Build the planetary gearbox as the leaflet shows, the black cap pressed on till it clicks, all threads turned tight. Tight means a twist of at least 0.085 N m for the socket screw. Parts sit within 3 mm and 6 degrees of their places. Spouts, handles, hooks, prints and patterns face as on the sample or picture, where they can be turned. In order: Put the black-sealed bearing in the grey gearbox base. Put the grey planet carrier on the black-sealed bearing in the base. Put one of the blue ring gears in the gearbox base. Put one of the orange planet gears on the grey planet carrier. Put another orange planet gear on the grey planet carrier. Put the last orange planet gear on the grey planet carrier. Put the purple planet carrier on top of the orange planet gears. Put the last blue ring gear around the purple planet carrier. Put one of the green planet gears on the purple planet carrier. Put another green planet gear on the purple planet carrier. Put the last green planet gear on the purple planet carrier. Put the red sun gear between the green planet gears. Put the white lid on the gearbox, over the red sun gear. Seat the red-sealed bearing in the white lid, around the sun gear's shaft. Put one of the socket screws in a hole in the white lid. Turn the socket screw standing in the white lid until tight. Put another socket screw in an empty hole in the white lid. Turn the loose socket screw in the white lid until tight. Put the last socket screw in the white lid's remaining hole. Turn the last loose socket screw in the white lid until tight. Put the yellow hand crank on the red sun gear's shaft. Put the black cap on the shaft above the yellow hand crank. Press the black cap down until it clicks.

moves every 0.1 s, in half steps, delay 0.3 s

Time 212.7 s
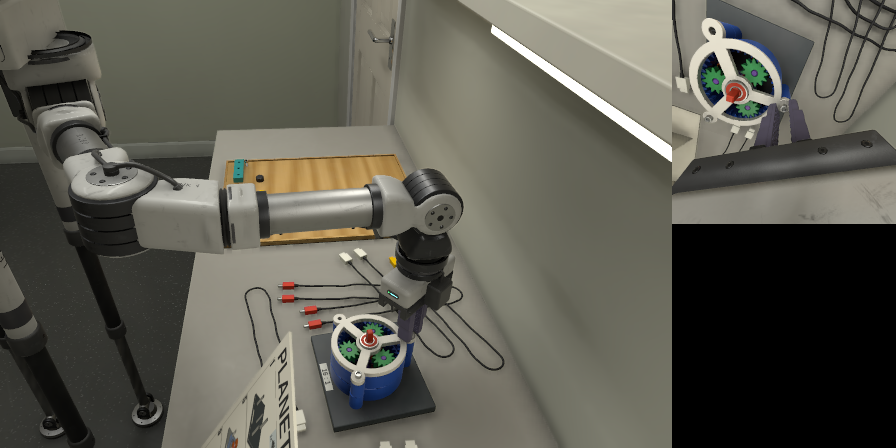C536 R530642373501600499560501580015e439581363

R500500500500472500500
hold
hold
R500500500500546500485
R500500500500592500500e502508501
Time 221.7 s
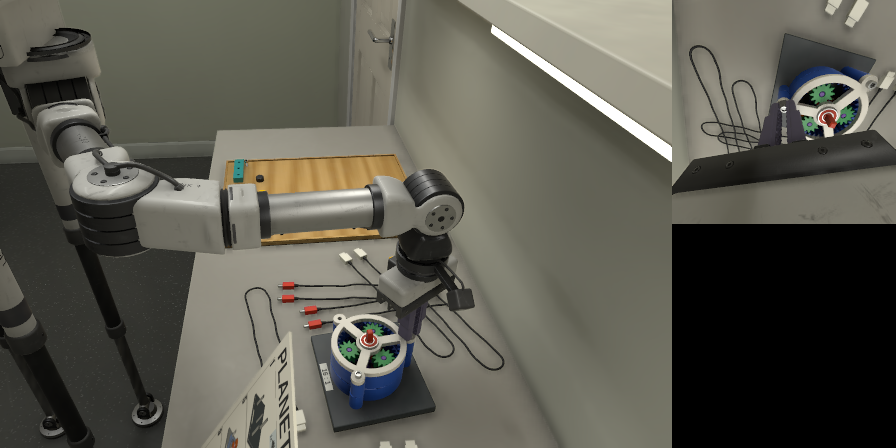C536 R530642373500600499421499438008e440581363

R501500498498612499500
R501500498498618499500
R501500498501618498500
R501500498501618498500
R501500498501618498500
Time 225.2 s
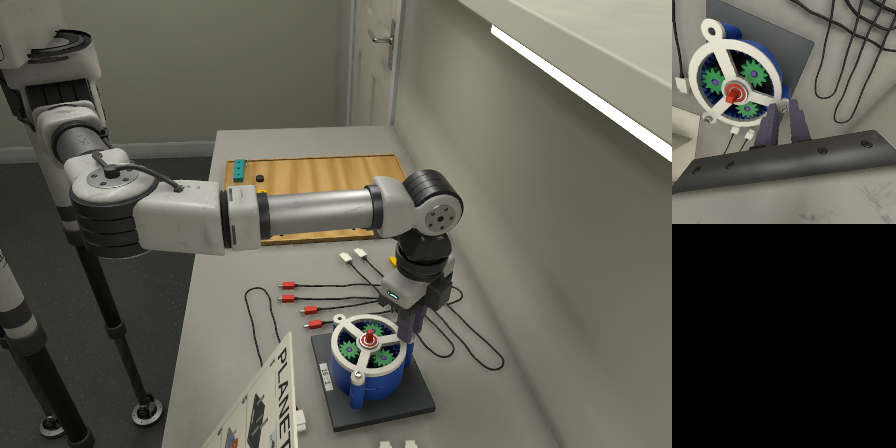C536 R530642373500600499560501580015e439581363

R500500500499472502500
hold
hold
R500500500500546500485
R500500500501592498500
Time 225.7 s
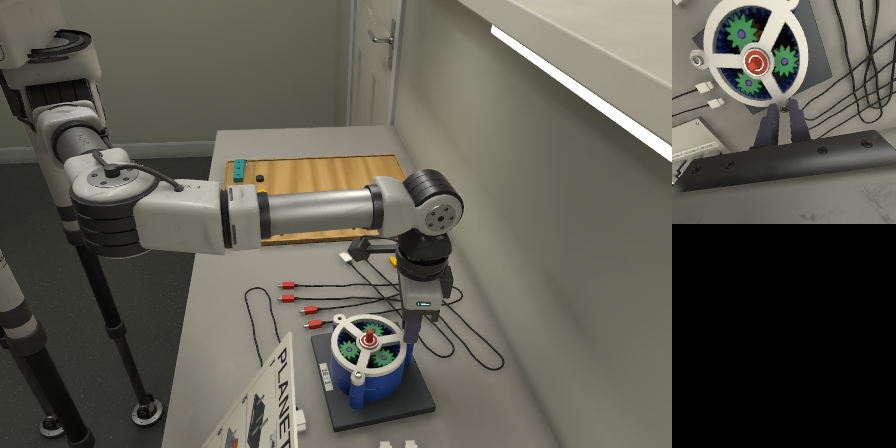C536 R530642373500600499502501600015e440581363

R500500500501616498500
R500500500501618498500
R500500500500618500500e502508501
R500500500500618500500
R500500500501616498500
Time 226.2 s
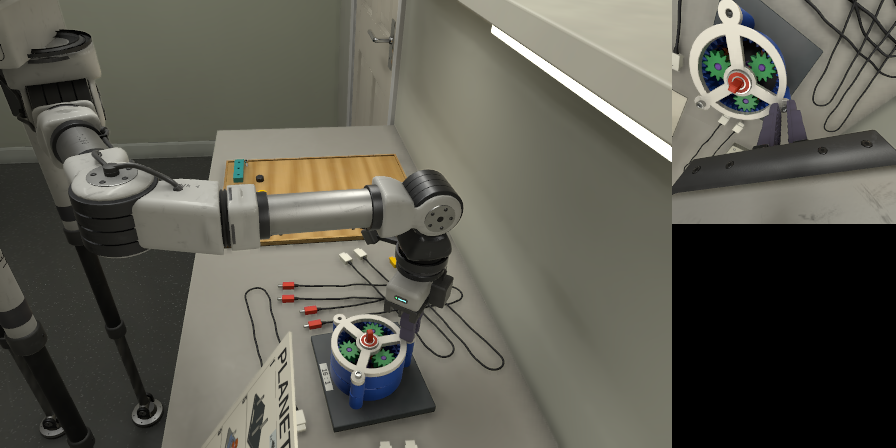C536 R530642373500600499560500580009e439581362

R500500500501616498500
R500500500501618498500
R500500500501612498500
R500500500501586498500
R501500498500558500500
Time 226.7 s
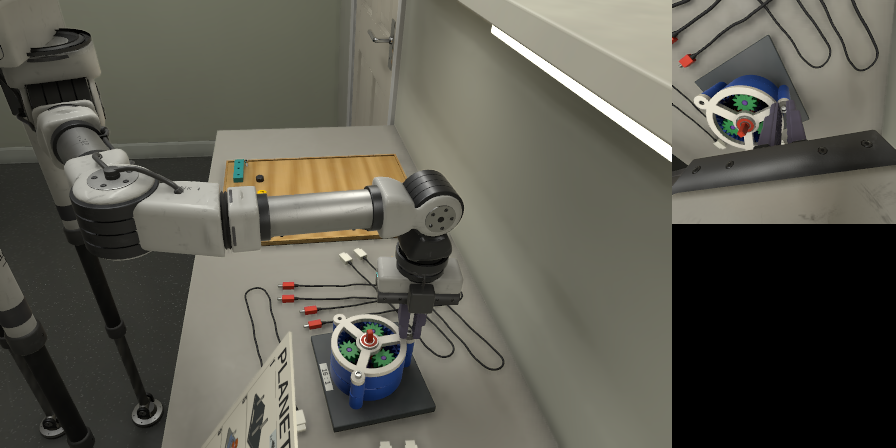C536 R530642373500600499599500489009e440582363

R501500498500542500500
R501500498498540499500
R500500500498540499500
R500500500500544500500
R501500498500568500500
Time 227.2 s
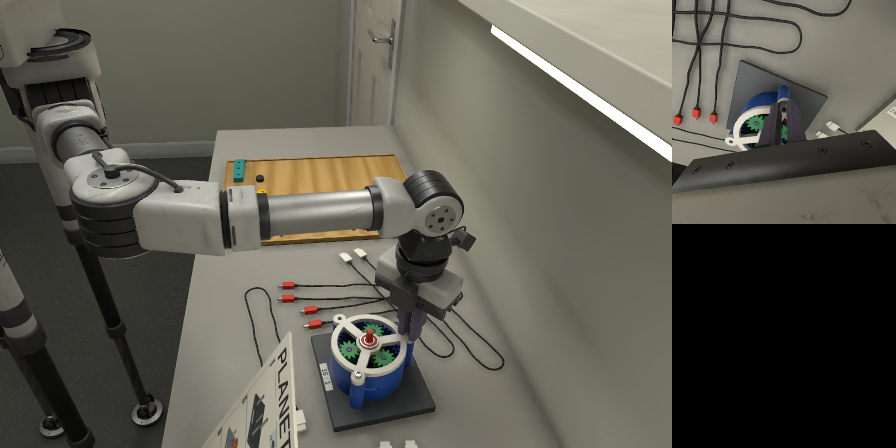C536 R530642373500600499574500433009e440582363

R501500498501596498500
R501500498499612497500
R501500498499618497500
R501500498500618500500
R501500498500618500500
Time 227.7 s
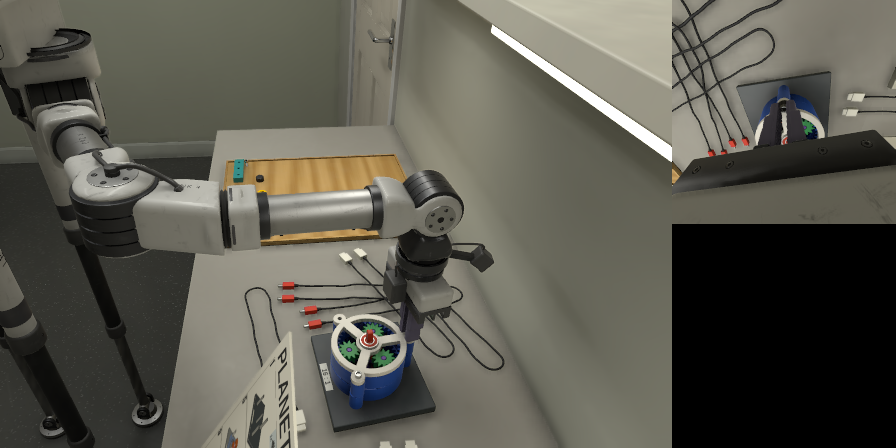C536 R530642373500600500522499402009e440581363

R501500498500616500500
R501500498499618497500e503504499
R501500498499618497500
R501500498499618497500
R501500498500616500500
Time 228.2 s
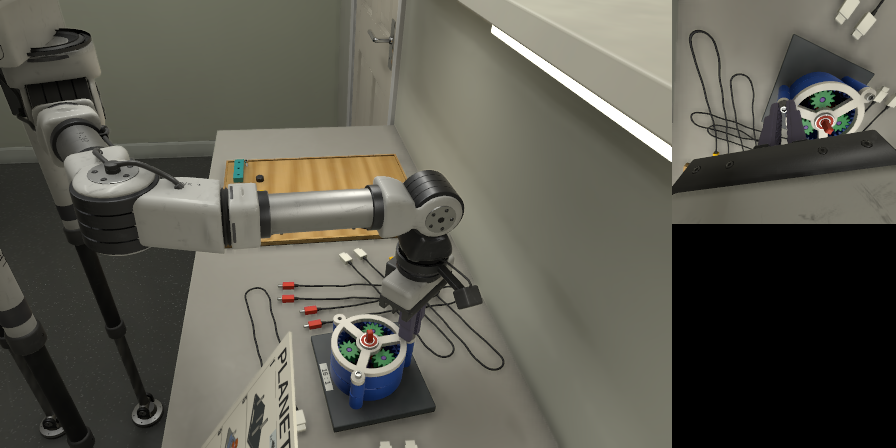C536 R530642373500600499427500432009e440580363

R501500498500616500500
R501500498501618498500
R501502498499618497500
R501502498499618497500
R501502498500602500510
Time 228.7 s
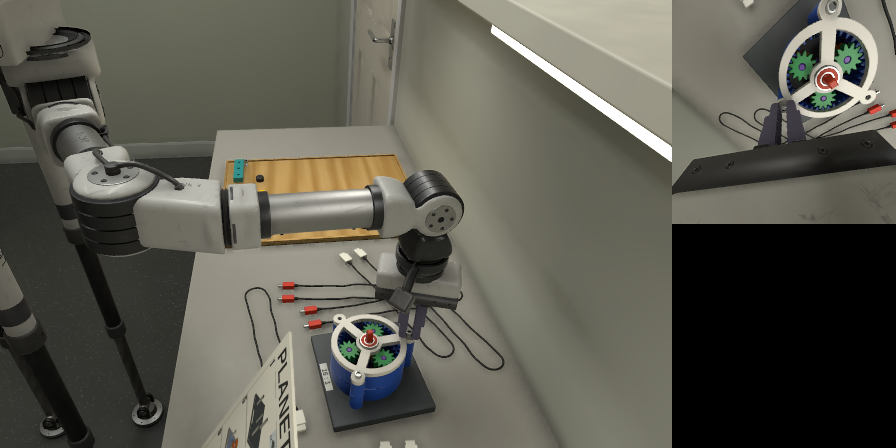C536 R530642373500600499404500528009e440581363

R501500498500526500506
R501500498500440500500
R501500498500392500500
R501500498499382502500
R499500502499382502500
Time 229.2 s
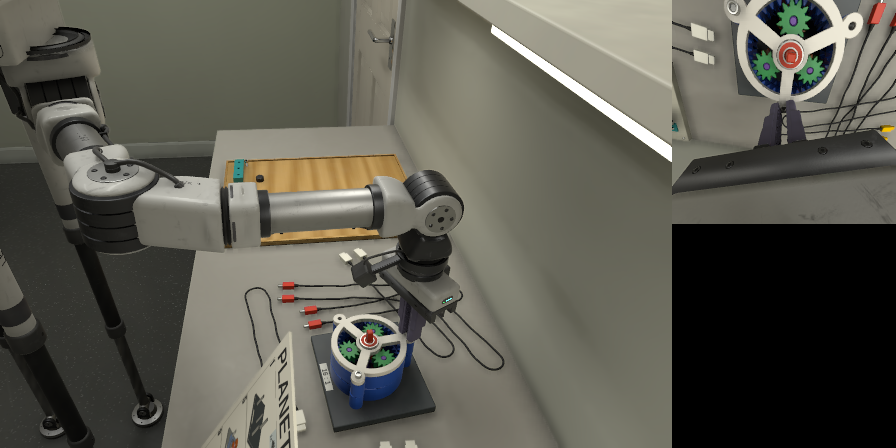C536 R530642373500600499440501580009e440580363

R499500502500382500500e496506498
R500500500500382500500
R500500500499382502500
R500498500499382502500
R500500500499382502500
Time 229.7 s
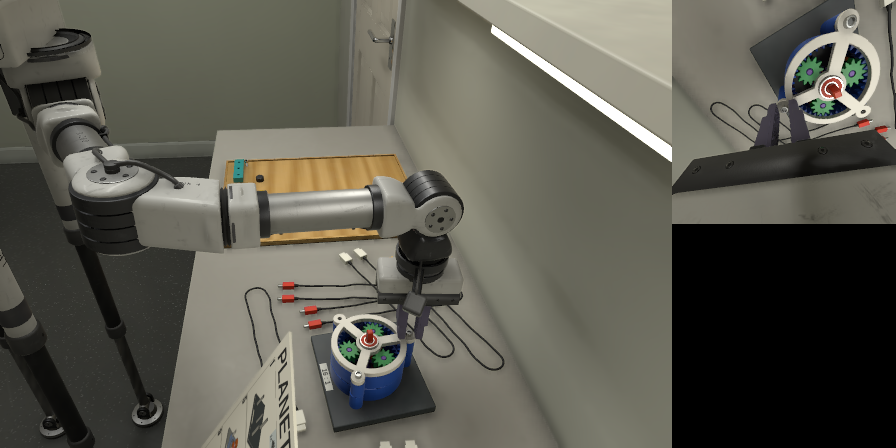C536 R530642373501600499401500489015e440580363

R500502500500384500500
R500500500500384500500
R500500500500384500500
R500500500499382502500
R500500500499382502500
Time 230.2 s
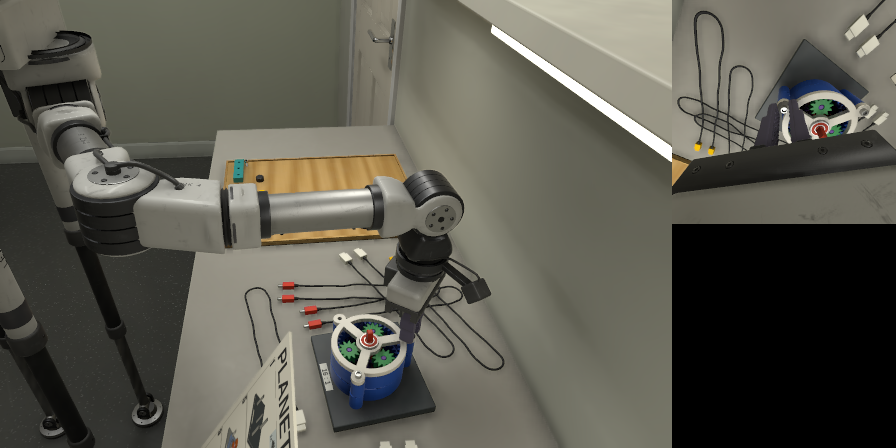C536 R530642373500600499459499409015e440581363

R500500500499382502500
R500500500500384500500
R500500500500384500500
R500500500499382502500
R500500500499382502500
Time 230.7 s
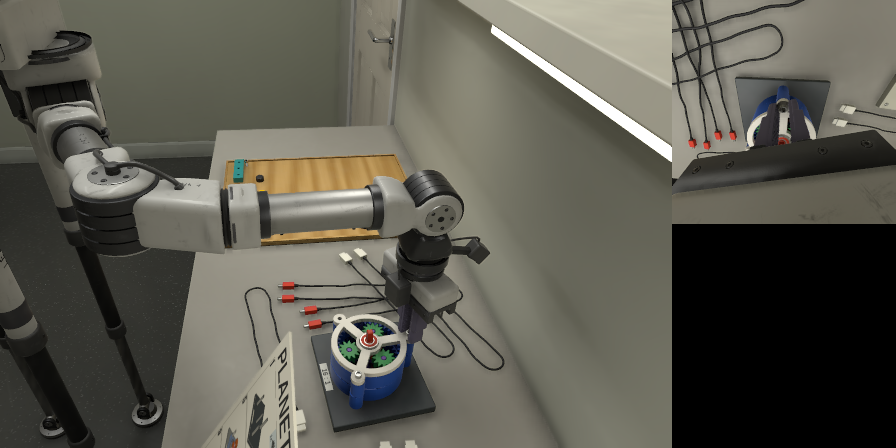C536 R530642373500600499558499419015e440581363

R500500500499382502500
R500500500499384502500
R500500500499384502500
R500500500501382503500
R500500500501382503500
